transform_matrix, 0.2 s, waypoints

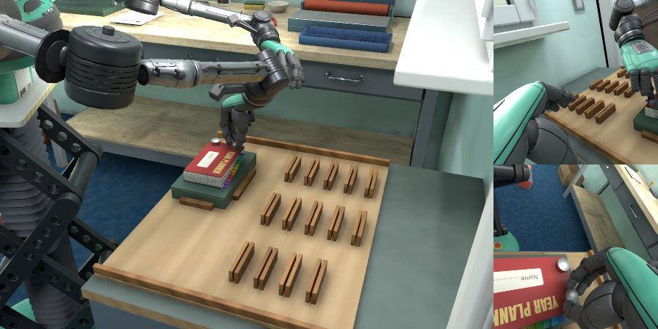R 472 -53 83, -2 2 -100, -45 89 2, 13, tips 15 33 123, 23 61 125, 6 62 125, -10 40 61, -21 40 55. L 573 128 136, -14 -61 -78, -55 71 -45, 96, tips 15 12 123, 21 -106 124, 4 -106 125, -13 -107 122, -28 -104 102. Base. Camera 446 -974 580, 5 86 -52, 100 -6 0
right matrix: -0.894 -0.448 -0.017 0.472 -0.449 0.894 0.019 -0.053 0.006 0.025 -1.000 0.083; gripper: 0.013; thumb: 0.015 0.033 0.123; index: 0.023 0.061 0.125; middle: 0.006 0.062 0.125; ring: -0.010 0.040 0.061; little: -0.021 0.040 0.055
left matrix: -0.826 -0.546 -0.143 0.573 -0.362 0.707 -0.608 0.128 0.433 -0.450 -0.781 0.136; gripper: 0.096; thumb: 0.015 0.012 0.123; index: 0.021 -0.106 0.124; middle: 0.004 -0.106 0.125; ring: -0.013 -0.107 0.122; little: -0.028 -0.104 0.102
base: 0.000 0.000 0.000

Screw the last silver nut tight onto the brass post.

right matrix: -1.000 -0.019 0.000 0.470 -0.019 0.999 0.030 -0.053 -0.001 0.030 -1.000 0.083; gripper: 0.000; thumb: 0.017 0.046 0.120; index: 0.022 0.056 0.123; middle: 0.006 0.056 0.122; ring: -0.010 0.040 0.059; little: -0.021 0.040 0.053
left matrix: -0.826 -0.546 -0.142 0.573 -0.363 0.706 -0.608 0.129 0.432 -0.451 -0.781 0.137
